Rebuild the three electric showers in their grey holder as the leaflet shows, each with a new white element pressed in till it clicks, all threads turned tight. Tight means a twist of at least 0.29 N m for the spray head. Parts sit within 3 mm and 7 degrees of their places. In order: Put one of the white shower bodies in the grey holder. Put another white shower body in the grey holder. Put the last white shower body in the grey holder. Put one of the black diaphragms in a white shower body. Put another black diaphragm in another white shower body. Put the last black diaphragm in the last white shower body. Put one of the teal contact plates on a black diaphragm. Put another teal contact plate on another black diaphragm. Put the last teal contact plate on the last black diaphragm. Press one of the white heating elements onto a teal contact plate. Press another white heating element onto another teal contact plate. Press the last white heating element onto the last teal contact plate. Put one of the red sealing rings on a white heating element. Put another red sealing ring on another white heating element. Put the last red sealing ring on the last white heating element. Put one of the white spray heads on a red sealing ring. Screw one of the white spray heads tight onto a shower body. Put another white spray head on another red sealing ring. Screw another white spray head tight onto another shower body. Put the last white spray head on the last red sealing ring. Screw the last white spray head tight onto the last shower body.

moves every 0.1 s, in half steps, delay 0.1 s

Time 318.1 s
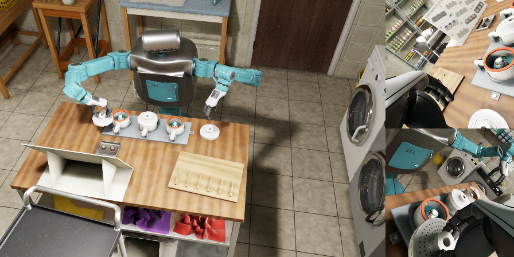C545 R390821593500600500597500525028t515525624i523568625m504568625e351795647 L528814588500600500558500581052t515487624i521420625m504419625e588803649

R554492536500464500500
R554494536500464500500
R555494537500466500500
R549498532500472500500
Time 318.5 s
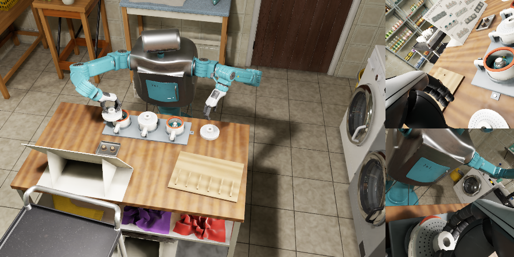C545 R402819601500600499587500550028t515525624i523568625m504568625e354795645 L528814588500600500558500581052t515487624i521420625m504419625e588803649

R538504527502480499500
R524506517502488499500t506535486
R510504508
hold
